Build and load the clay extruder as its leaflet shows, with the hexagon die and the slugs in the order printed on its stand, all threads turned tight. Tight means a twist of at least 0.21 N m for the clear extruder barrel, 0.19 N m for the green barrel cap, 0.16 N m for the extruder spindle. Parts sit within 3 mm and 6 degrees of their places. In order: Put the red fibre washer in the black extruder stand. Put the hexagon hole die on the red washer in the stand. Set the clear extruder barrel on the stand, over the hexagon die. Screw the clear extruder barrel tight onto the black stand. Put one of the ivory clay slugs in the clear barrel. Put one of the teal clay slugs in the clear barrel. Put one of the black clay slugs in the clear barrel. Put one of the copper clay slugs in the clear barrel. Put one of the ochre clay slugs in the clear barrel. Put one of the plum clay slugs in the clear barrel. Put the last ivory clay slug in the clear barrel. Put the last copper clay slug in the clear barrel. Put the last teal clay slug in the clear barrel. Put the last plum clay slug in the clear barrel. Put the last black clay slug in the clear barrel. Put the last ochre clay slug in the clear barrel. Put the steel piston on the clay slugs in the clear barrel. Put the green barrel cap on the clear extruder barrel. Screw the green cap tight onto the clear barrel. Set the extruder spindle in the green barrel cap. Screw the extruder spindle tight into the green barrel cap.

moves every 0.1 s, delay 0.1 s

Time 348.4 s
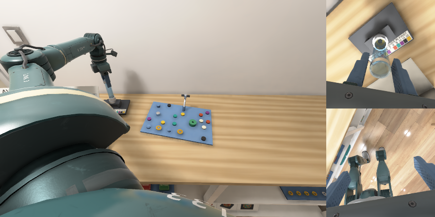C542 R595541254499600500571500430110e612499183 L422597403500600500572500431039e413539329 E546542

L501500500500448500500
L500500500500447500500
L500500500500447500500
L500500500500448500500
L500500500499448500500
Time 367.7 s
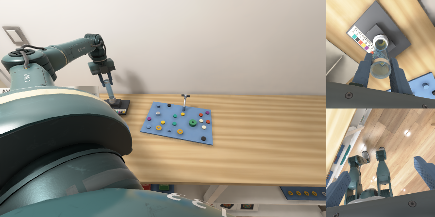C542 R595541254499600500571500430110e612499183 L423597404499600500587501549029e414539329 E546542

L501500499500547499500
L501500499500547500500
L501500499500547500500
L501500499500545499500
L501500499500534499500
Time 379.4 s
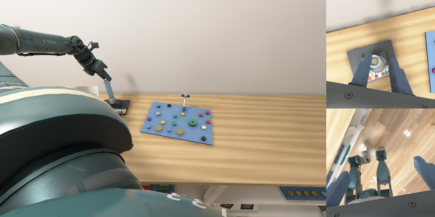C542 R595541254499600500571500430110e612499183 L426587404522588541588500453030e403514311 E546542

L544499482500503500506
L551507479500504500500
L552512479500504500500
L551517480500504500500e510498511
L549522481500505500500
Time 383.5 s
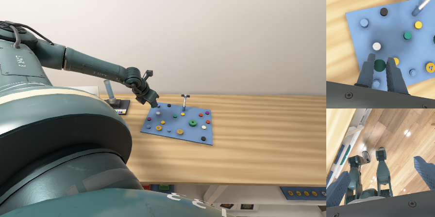C542 R595541254499600500571500430110e612499183 L484607379529588537579500439021e413524327 E546542

L450472516500496500500
L450473516500496500500
L451475515500496501500
L450478515500496501500
L449481516500496500500
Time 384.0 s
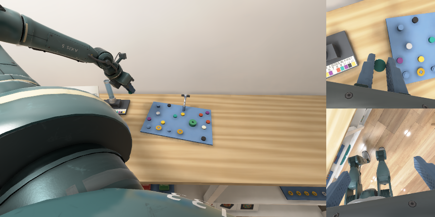C542 R595541254499600500571500430110e612499183 L453591388525588540584500446021e408504310 E546542

L447485516499496500500
L448489516500496501500
L451493516500496501500
L461496512500497500500
L473499508500498500500
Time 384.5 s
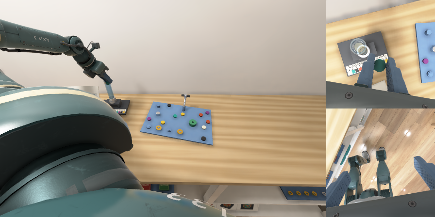C542 R595541254499600500571500430110e612499183 L428585395523588541588500452021e402508305 E546542

L485500505
L495500502
hold
hold
L502500512
L504501523
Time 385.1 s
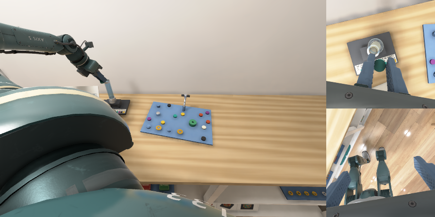C542 R595541254499600500571500430110e612499183 L422585397522588541588500453021e401511306 E546542

L504505522
L502507514
L501506507
L500506502
hold
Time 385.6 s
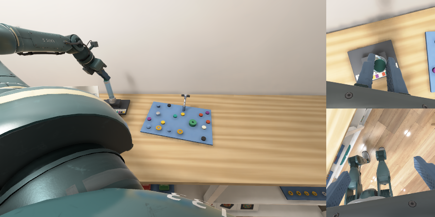C542 R595541254499600500571500430110e612499183 L423588405522588541588500453021e403516312 E546542

hold
hold
L500500500500500500510
hold
hold
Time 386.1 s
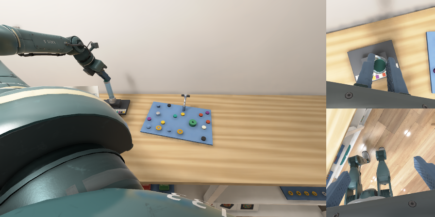C542 R595541254499600500571500430110e612499183 L423589405522588541588500453030e403516312 E546542

hold
L502499499
L509494496500501500500
L518490491500502500500
L533496483500504500500
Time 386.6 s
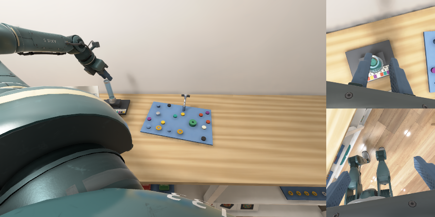C542 R595541254499600500571500430110e612499183 L428587404523588541588500452031e403514311 E546542

L547505477500506500500e502491497
L554511474500506500500
L555512474500506500505
L554513473500507500500
L554515473500507500500
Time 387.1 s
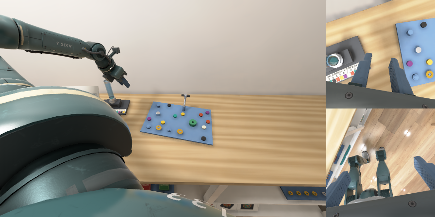C542 R595541254499600500571500430110e612499183 L454591392526588539582501443035e406509312 E546542

L554516474500506499500e511504517
L554517474499506499500
L554518474499507500500
L553519474500507500500
L551517475500506499500
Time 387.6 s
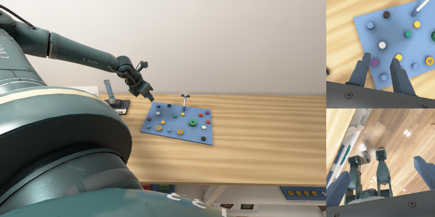C542 R595541254500600500571500430110e612499183 L484601378531589534574500433036e411514322 E546542

L549516477500506499500
L548516477500506500500e511588513
L550517476500506500500e523588509
L554517475501506500500
L554518474500506500500
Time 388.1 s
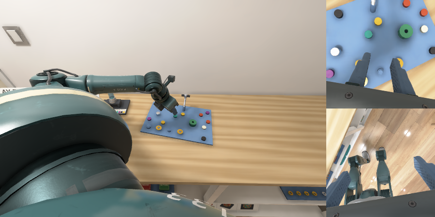C542 R595541254499600500571500430110e612499183 L513610365535588531566500425036e418554331 E546542

L554518473500507500500
L554518473500507500500
L552518474500507499500
L548519476500506499500
L534520483500504500500
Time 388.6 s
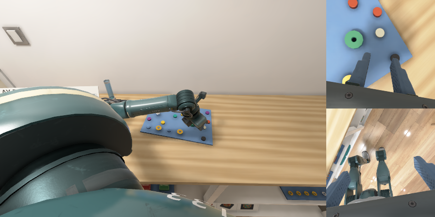C542 R595541254500600500571500430110e612499183 L542620351539588526556500417036e445582332 E546542

L517521491
L505516497
hold
hold
hold
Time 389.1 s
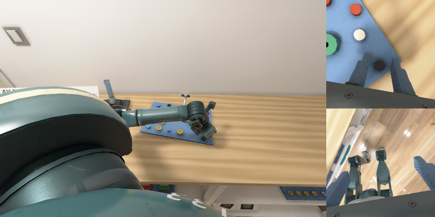C542 R595541254499600500571500430110e612499183 L550628348539588525554500416036e454588330 E546542

L500506499
L500512498
L500513498
L500510499500501500477
hold
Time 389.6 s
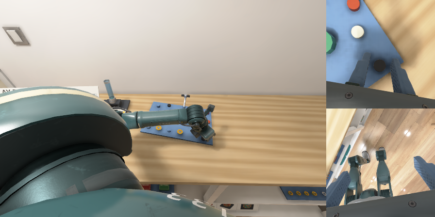C542 R595541254499600500571500430110e612499183 L550632347539588525553500415036e453589329 E546542

L500502500
hold
L499498500
L498487501
L494474504500499499500
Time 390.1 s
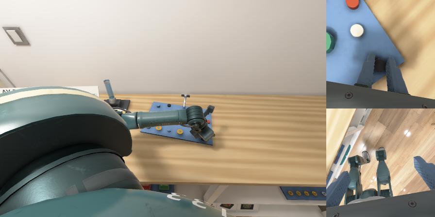C542 R595541254499600500571500430110e612499183 L549632347539589525553500415021e453589329 E546542

L478470512500497500490
L461472522500495500500
L451477527500494500500
L448480528500493500500
L448481528500493500500
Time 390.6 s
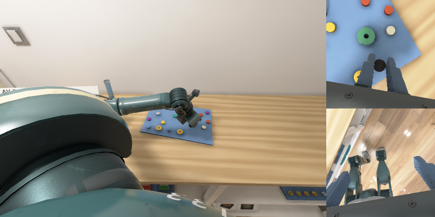C542 R595541254499600500571500430110e612499183 L531617357538588528560500420020e439579332 E546542

L448481528500494500500
L447482528499494501500
L447482528499493501500
L448481528500493500500e477410491
L449480528500494500500
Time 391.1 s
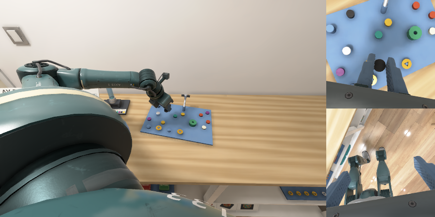C542 R595541254499600500571500430110e612499183 L501607371534588532569500428020e415547330 E546542

L448479529500494500500
L447480529500493500500
L446481528501493500500
L446482526500493501500
L445483523500493501500
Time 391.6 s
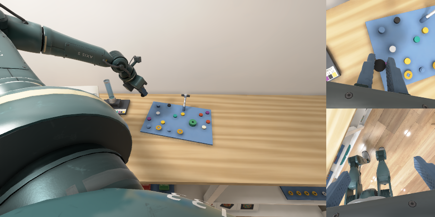C542 R595541254499600500571500430110e612499183 L471596386530588537578500437020e411511320 E546542

L443485520500494500500
L442487517500494500500
L441488514500494500500
L442490510500494501500
L447492507500494501500
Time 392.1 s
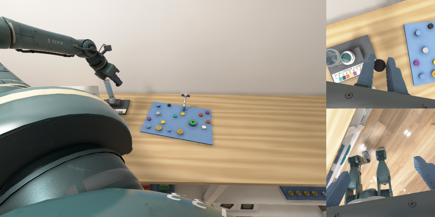C542 R595541254499600500571500430110e612499183 L436587396525588540586500449020e403509307 E546542

L459494504500495501500
L472496503500497500500
L486498502
hold
hold
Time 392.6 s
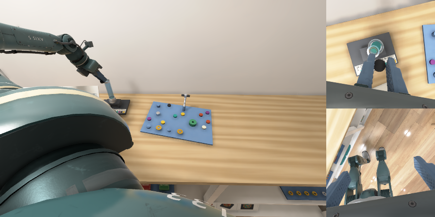C542 R595541254499600500571500430110e612499183 L422585397522588541588500453020e401510305 E546542

hold
hold
L502500512
L504501522
L504505521
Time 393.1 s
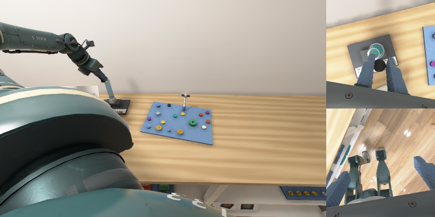C542 R595541254499600500571500430110e612499183 L423585402522588541588500453020e402513309 E546542

L502507514
L501506507
L500505502
L500504500
hold
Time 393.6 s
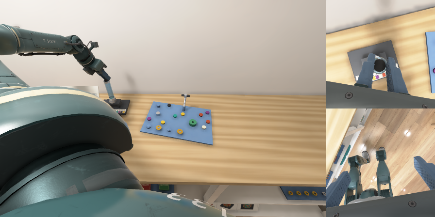C542 R595541254499600500571500430110e612499183 L423588406522588541588500453020e403516312 E546542

hold
hold
L500500500500500500510
hold
hold
hold
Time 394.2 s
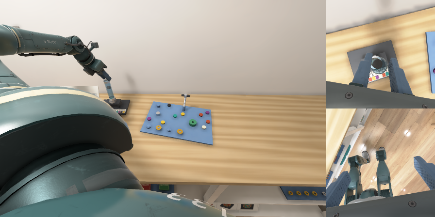C542 R595541254499600500571500430110e612499183 L423589406522588541588500453030e403516312 E546542

L504496501
L512490502
L526491505
L543498508
L554505508e511510519
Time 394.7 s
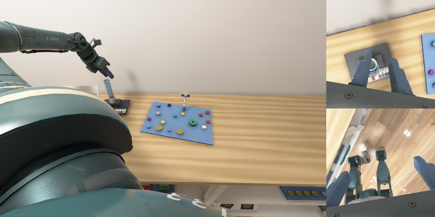C542 R595541254499600500571500430110e612499183 L430585407522588542588500453030e404515314 E546542

L558506505e511514520
L558505500e511517519
L558504495
L559504493500500500500
L559504493
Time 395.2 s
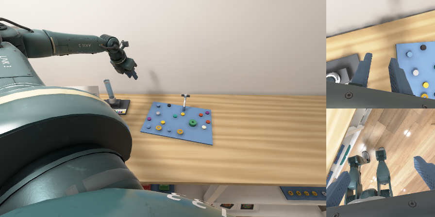C542 R595541254499600500571500430110e612499183 L465588409522588541588500453030e411528327 E546542

L557505493e523578520
L556504494500499500500e536572519
L559502494e546553519
L561503492
L560504492
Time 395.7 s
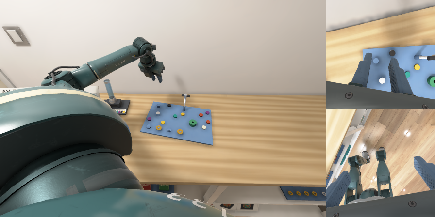C542 R595541254500600500571500430110e612499183 L494591406522589541589500453030e426558336 E546542

L559504492
L559505491
L558507491
L555514489501500500506
L550524485
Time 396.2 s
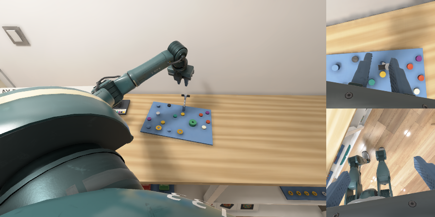C542 R595541254500600500571500430110e612499183 L530594401521589541589500454030e459570342 E546542

L542535482
L532543480
L525547480
L521547481
L514541485
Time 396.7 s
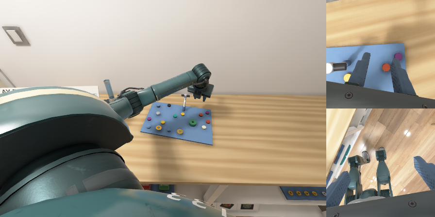C542 R595541254500600500571500430110e612499183 L549613393521588542589501454036e470577338 E546542

L507531492
L502518498
L500508500
L500501500
hold
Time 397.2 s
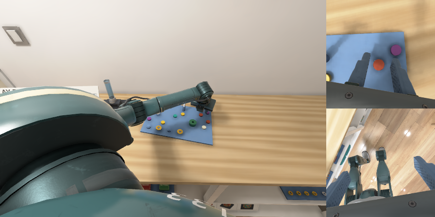C542 R595541254499600500571500430110e612499183 L553628389522588542588500453036e473582335 E546542

hold
L500506500
L500512500
L500513499
L500509499499500500477
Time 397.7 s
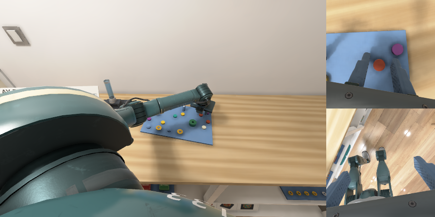C542 R595541254499600500571500430110e612499183 L553631389522588542588500453036e473583334 E546542

L500505500
hold
hold
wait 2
L500498500
L498486500501500500490
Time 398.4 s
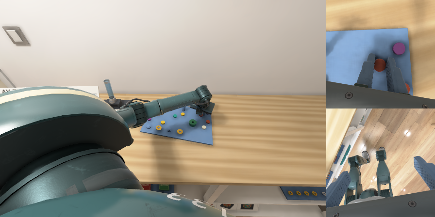C542 R595541254499600500571500430110e612499183 L553633389522589541588500453021e473584334 E546542

L493474500e491496504
L476471501e476495505
L458475501499500500500
L447478501
L443481501
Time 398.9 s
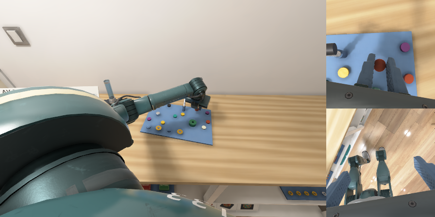C542 R595541254499600500571500430110e612499183 L543621389522588542588500453020e462581336 E546542

L442482501
L442482501
L442482501
L442483501
L447484501
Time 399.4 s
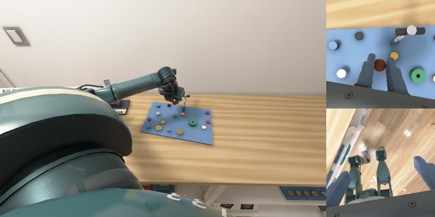C542 R595541254499600500571500430110e612499183 L511611388522588542588500453020e431569334 E546542

L453485501
L457486500
L457486500e484412486
L454485501e492424480
L448483502e493437473
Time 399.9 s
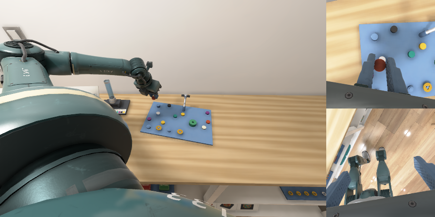C542 R595541254499600500571500430110e612499183 L485602388522588541588500453020e412529328 E546542

L444482502e493452471
L442482504
L442483506
L443485509
L444486512500501500500
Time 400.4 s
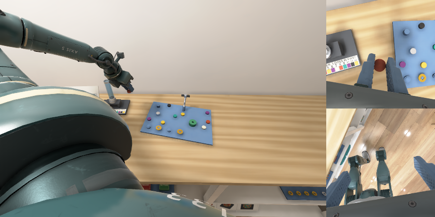C542 R595541254499600500571500430110e612499183 L453592389522588541589500454020e407506312 E546542

L447488515
L451489516
L462492513
L475495509
L487498505
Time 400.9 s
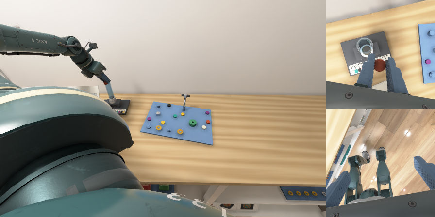C542 R595541254499600500571500430110e612499183 L426586396523588541588499453020e400511304 E546542

hold
hold
hold
L502500513
L504501523
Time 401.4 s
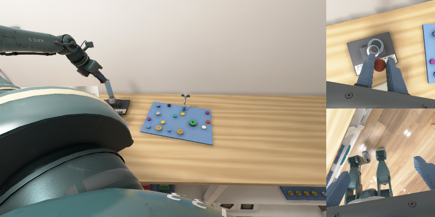C542 R595541254499600500571500430110e612499183 L422585398522588541588500453020e400512304 E546542

L504505521
L502507513
L501507506
L500506502
hold
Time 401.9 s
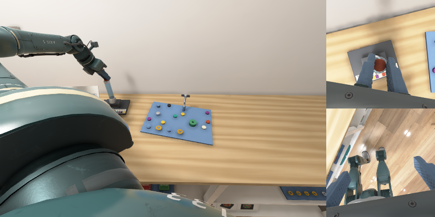C542 R595541254499600500571500430110e612499183 L423588406522588541588500453020e402518312 E546542

L500501500
hold
hold
L500500500500500500510
hold
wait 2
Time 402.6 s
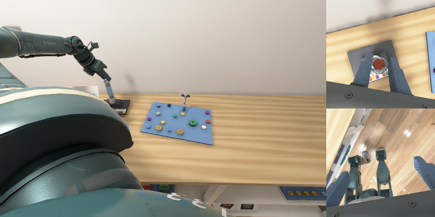C542 R595541254499600500571500430110e612499183 L423589406522588541588500453030e402518312 E546542

L504496498
L510489495500499500500
L522489489500498500500
L538496483500496500500e503485495
L547506479500495500506
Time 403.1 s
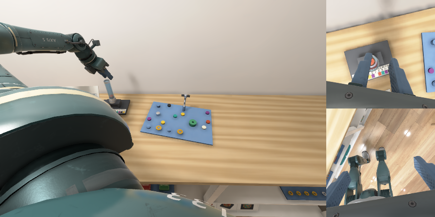C542 R595541254499600500571500430110e612499183 L429586403522588542589500454030e402514310 E546542

L549514478500495500500
L547520478500495500500
L546526478500495500500e515496517
L545529478500495499500e512508520
L544529479500495499500
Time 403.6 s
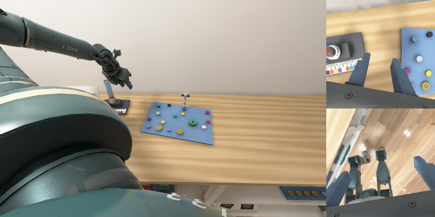C542 R595541254500600500571500430110e612499183 L455594392517588544593501463036e409507315 E546542

L544529480499495500500
L544529480500495500500
L544529480500495500500
L544529480500495499500
L542529481500495499500
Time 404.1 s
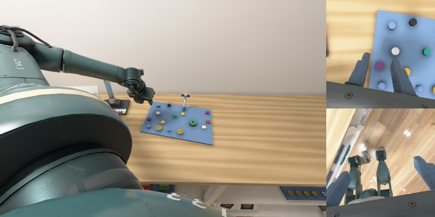C542 R595541254499600500571500430110e612499183 L480611381513589544596500471036e412530327 E546542

L539529482500496500500
L530527486501497500500
L515524492
L505517497500500500500
hold
